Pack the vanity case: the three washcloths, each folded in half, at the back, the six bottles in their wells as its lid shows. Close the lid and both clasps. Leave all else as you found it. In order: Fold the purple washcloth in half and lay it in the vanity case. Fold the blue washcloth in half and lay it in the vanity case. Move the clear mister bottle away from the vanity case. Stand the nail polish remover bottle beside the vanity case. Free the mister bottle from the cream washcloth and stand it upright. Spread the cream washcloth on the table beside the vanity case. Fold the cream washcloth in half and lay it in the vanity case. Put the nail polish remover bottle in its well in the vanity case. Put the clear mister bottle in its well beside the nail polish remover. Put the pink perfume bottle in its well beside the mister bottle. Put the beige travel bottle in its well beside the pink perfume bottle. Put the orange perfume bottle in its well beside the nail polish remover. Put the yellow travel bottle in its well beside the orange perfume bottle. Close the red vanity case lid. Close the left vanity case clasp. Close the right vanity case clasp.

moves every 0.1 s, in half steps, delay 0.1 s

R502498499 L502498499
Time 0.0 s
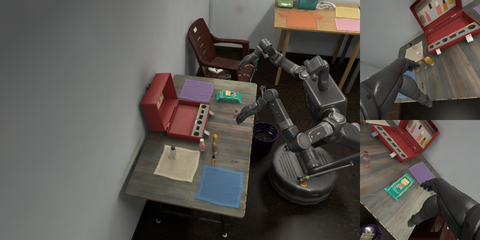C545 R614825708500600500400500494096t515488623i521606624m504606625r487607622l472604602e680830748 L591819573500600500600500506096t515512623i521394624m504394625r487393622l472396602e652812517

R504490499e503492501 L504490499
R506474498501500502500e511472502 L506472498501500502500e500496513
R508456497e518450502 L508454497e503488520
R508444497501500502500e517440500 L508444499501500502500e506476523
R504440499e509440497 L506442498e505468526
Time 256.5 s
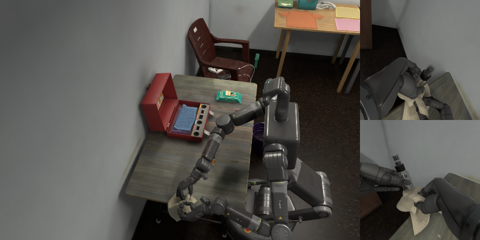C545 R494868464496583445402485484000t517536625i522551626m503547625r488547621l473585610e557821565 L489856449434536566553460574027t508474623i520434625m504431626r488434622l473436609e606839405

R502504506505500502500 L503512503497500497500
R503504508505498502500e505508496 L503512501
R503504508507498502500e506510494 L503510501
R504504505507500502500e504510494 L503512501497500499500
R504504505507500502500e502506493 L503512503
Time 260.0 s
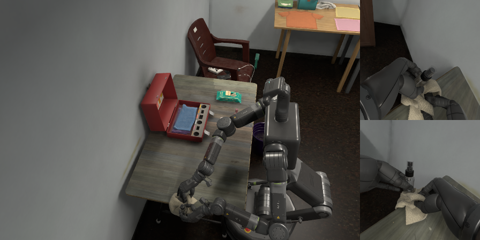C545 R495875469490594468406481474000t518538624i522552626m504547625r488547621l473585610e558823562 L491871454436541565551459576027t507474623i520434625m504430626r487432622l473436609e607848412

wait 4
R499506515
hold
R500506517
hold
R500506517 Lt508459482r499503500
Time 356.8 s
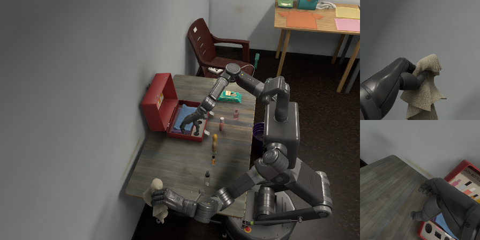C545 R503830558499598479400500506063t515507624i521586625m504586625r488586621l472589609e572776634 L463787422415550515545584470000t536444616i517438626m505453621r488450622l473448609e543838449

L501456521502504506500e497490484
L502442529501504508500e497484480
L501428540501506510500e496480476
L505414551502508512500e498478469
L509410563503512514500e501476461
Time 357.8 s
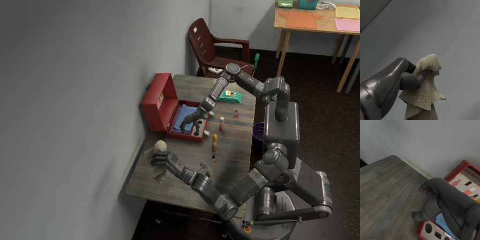C545 R503830558499598479400500506063t515507624i521586625m504586625r488586621l472589609e572776634 L467749453412531536519593467000t537443616i517438626m505454621r488450622l473448609e546826428

L526452586509520520500e534462433
L521466578508518518500e535456437
L517480566508516516500e533454444
L513488557507514514500e531450449
L509494545506512513500e524452460
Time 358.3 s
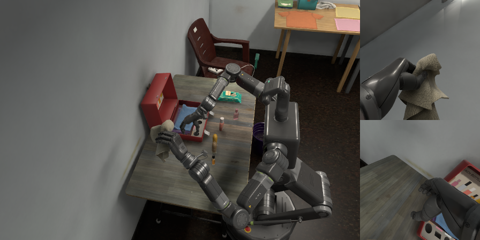C545 R503830558499598479400500506063t515507624i521586625m504586625r488586621l472589609e572776634 L471741471415516549502596472000t537443615i517438626m505454621r488450622l473448609e553816414

L504498537506510513500e516460473
L502502529506506511500e505480490
L500504525505504509500e492504507
L498506526505504509500e484522520
L495508523505504507500e480532528
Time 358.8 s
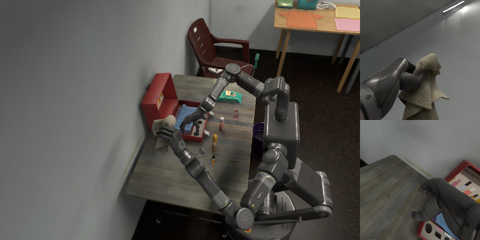C545 R503830558499598479400500506063t515507624i521586625m504586625r488586621l472589609e572776634 L471742480417505556491597477000t537443615i517438626m505454621r488450622l473448609e556810410

L496510518505504507500e480538533
L495512517503504508500e481540532
L494512515503502508500
L496510512504500505500
L497508510503500503500
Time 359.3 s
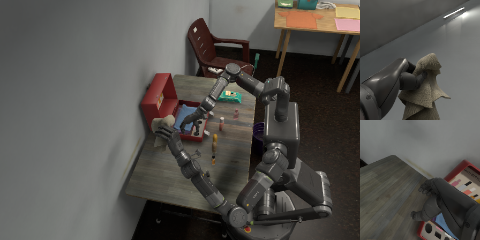C545 R503830558499598479400500506063t515507624i521586625m504586625r488586621l472589609e572776634 L469746484419499558485597481000t537443615i517438626m505454621r488450622l473448609e552819417

L500504506501500504500
L501502504
hold
hold
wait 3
L501496504e499494498
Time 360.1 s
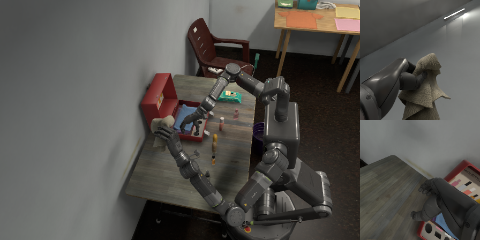C545 R503830558499598479400500506063t515507624i521586625m504586625r488586621l472589609e572776634 L468747485419498558484597481000t537443615i517438626m505454621r488450622l473448609e551822420

L502496506499502498500
L501494508
L501494508499502496500
L498496511498502494500
L498494511497500492500
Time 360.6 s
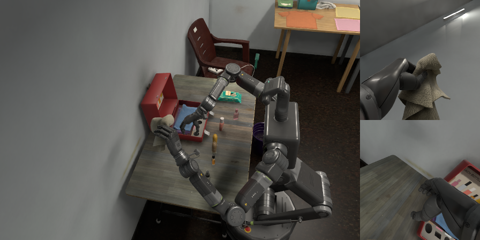C545 R503830558499598479400500506063t515507624i521586625m504586625r488586621l472589609e572776634 L467747486420500560486597481000t537443615i517438626m505454621r488450622l473448609e551818418

L498496513497500492500e505458477
L498496513497502492500e505456477
L494498513497500491500e502458482
L492498513496500489500e501456485
L493498515497500491500e504454486
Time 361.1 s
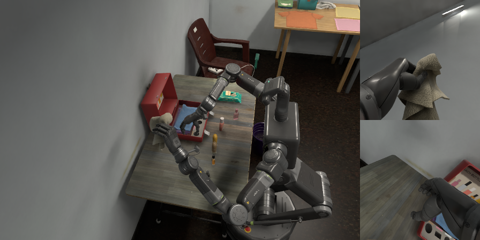C545 R503830558499598479400500506063t515507624i521586625m504586625r488586621l472589609e571776634 L466747489420508560493597479000t537443615i517439626m505454621r488450622l473448609e552808413

L492500513497500491500
L492502513496498489500
L490504514495498487500
L491504516495498487500
L488506515495496487500
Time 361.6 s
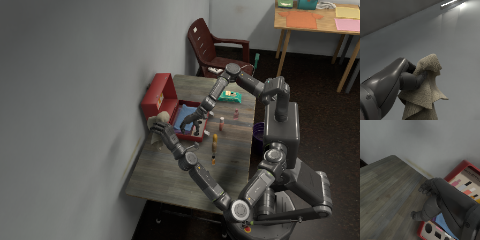C545 R503830558499598479400500506063t515507624i521586625m504586625r488586621l472589609e572776634 L462748493421519559504597475000t537444616i517439626m505454621r488450622l473448609e552794410

L486508515495494485500
L486512515495494485500e499454503
L487514517494494483500e498462505
L484518520493492481500e491466511
L482520521493490481500e488470515
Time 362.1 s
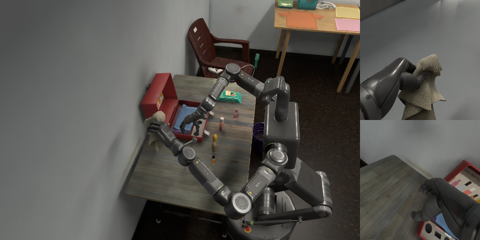C545 R503830558499598479400500506063t515507624i521586625m504586625r488586621l472589609e572776634 L458752496422531554518594471000t537444616i517439626m505454621r488450622l473448609e552785410

L480528522494488477500e483480519
L476540527494486470500e475492526
L472556535494482464500e463504538
L473568539493480462500e460510544
L477576538494478460500t486478486e458520549
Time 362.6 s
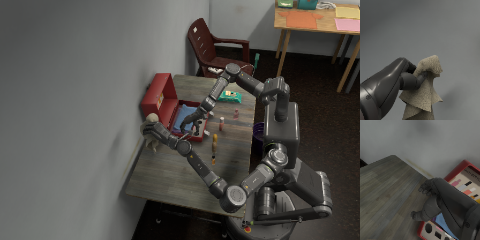C545 R503830558499598479400500506063t515507624i521586625m504586625r488586621l472589609e571777634 L451763502426552543543585470000t536445616i517439626m505454621r488450622l473448609e546781416

L484582533497478461500e459534548
L490590531497480461500e462542549
L495594527498482463500e469544545
L505602526500484464500e476546540
L514610521502486463500e485546529
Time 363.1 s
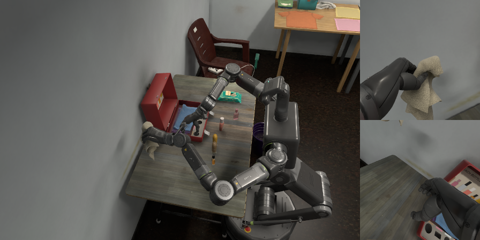C545 R503830558499598479400500506063t515507624i521586625m504586625r488586621l472589609e572776634 L447791510446579528577560479000t536446617i517439626m505454621r488450622l473448609e535792430

L522610516503490465500
L532612508502494468500
L539598503502498474500e507524491
L533566497502500482500e508510487
L520534497501500489500
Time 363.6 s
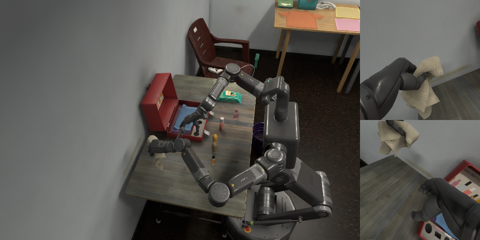C545 R503830558499598479400500506063t515507624i521586625m504586625r488586621l472589609e572776634 L454818513467591526591538485000t536447617i517439626m505454621r488450622l473448609e535800431

L508510499
hold
hold
hold
hold
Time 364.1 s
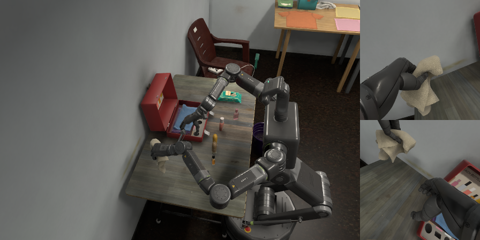C545 R503830558499598479400500506063t515507624i521586625m504586625r488586621l472589609e572776634 L457822513471592527593533485000t536447618i517439626m505454621r488450622l473448609e536800430

hold
hold
L503498501
hold
hold
hold
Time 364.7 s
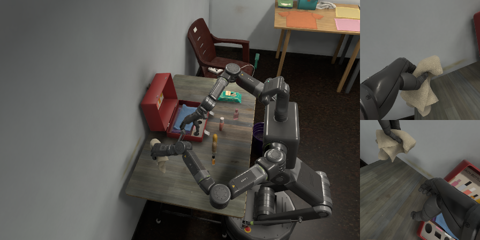C545 R503830558499598479400500506063t515507624i521586625m504586625r488586621l472589609e572776634 L457823513471592527593534485000t536447618i517439626m505454621r488450622l473448609e536800430

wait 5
R497498499498500501500i500499500r500498500l500498500
R493498498494500500500t500506500i500496500m500498500
R485500494489500499500t500502500i500498500
R480502490485498501500t500505500i500497501
R469504485480498503500t500499500i500501500
R462504481473498503500
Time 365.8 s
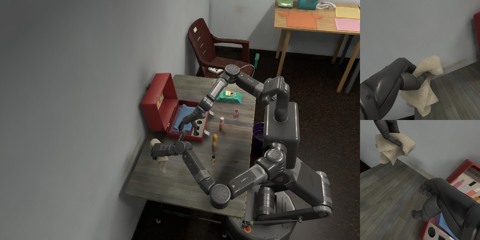C545 R499830556499596471400500505057t515512625i521582626m504584625r488584621l473587609e571780634 L457822513471592527593534485000t536447618i517439626m505454621r488450622l473448609e536800430

R457506479471498502500e489530491
R457506479471498502500
R457506479469498502500
R457508479469498502500
R454506478469498502500
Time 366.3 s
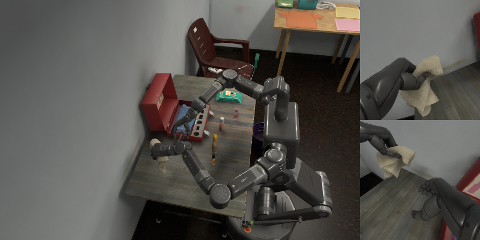C545 R487832549499584446400501503059t515510624i521584625m504584625r488584621l472587609e567790631 L457823513471592527593534485000t536447618i517439626m505454621r488450622l473448609e536800430

R454506478468498500500
R454506478469500502500
R458508476469500502500
R461508473469500502500
R467508471471498502500
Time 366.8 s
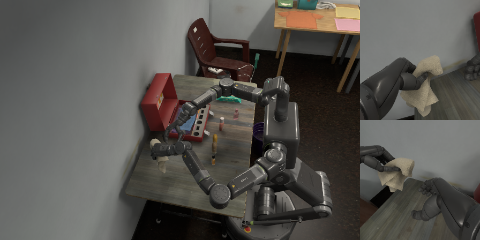C545 R475834542500566425400500501059t515510624i521584625m504584625r488584621l472587609e563803624 L457823513471592527593534485000t536447618i517439626m505454621r488450622l473448609e536800430

R473508465477498502500
R478508461485500501500
R482506455490500501500
R487506451490500501500e484516455
R491506448489500499500e487514456
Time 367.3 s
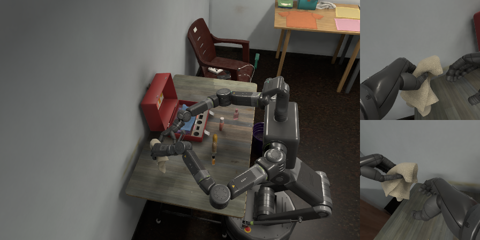C545 R468836531500553415400500499059t515510624i521584625m504584625r488584621l472587609e559812612 L457822512471592527593534485000t536447618i517439626m505454621r488450622l473448609e536800430

R493508449489500499500e486518454
R492508452490500501500
R492506454490500501500
R495504461492500501500
R498502469494500500500
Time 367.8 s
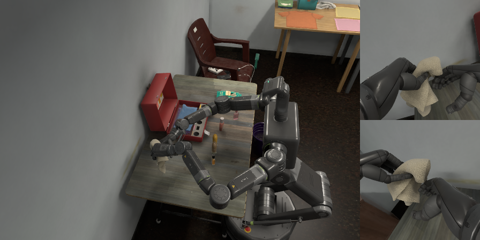C545 R465838519501545411400500499059t515510624i521584625m504584625r488584621l472587609e557816602 L457823512471592527593534485000t536447618i517439626m505454621r488450622l473448609e536800430

R497502480
R501500489498500501500
R502496495498500501500
hold
hold
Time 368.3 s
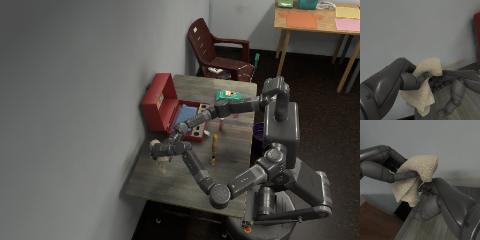C545 R464839513501542409400500499059t515510624i521584625m504584625r488584621l472587609e556818597 L457823513471592527593534485000t536447618i517439626m505454621r488450622l473448609e536800430

R503498503
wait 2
R503496501i500499500m500499500l500499500
R502496499t500505500i500495500m500495500r500495500l500495500
R502494495l500495500
R504494494i500495500m500495500r500495500l500495500
R504494494t500504500i500495500m500495500r500495500l500495500
